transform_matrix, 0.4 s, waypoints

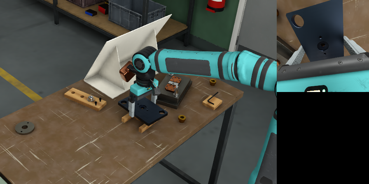R 589 -28 883, 0 0 -100, 22 97 0, 110. Camera -39 1036 1831, 43 -70 -58, -83 -56 6
matrix: -0.975 0.224 -0.004 0.589 0.224 0.975 0.000 -0.028 0.004 -0.001 -1.000 0.883; gripper: 0.110

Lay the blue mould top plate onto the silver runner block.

matrix: -0.854 0.521 -0.002 0.588 0.521 0.854 0.000 -0.076 0.002 -0.001 -1.000 0.956; gripper: 0.100
